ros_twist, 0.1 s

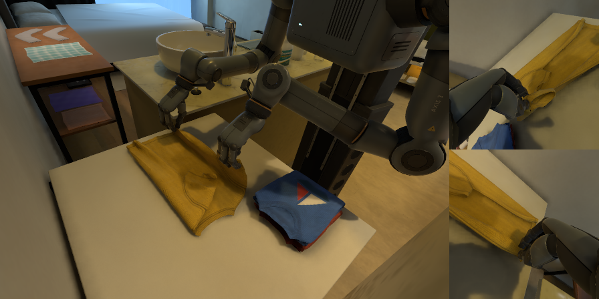R 449 -222 822, -6 -1 -100, 98 20 -6, 0, tips 18 43 122, 24 58 125, 6 57 125, -13 51 121. L 370 44 868, -8 -1 -100, -97 -22 8, 0, tips 17 -45 120, 25 -59 124, 6 -58 124, -13 -53 121. Base. Camera 615 430 1274, -38 -67 -64, -89 45 6

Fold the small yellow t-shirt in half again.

right_twist: {linear: {x: 0.020, y: 0.003, z: 0.004}, angular: {x: 0.00, y: 0.09, z: 0.00}}
right_gripper: {position: 0.000}
right_thumb: {thumb_x: 0.000, thumb_y: 0.000, thumb_z: 0.000}
right_index: {index_x: 0.000, index_y: 0.000, index_z: 0.000}
right_middle: {middle_x: 0.000, middle_y: 0.000, middle_z: 0.000}
right_ring: {ring_x: 0.000, ring_y: 0.000, ring_z: 0.000}
left_twist: {linear: {x: 0.063, y: 0.015, z: 0.003}, angular: {x: -0.01, y: 0.03, z: 0.04}}
left_gripper: {position: 0.000}
left_thumb: {thumb_x: 0.000, thumb_y: 0.000, thumb_z: 0.000}
left_index: {index_x: 0.000, index_y: 0.000, index_z: 0.000}
left_middle: {middle_x: 0.000, middle_y: 0.000, middle_z: 0.000}
left_ring: {ring_x: 0.000, ring_y: 0.000, ring_z: 0.000}
cmd_vel: {linear: {x: 0.000, y: 0.000}, angular: {z: 0.00}}
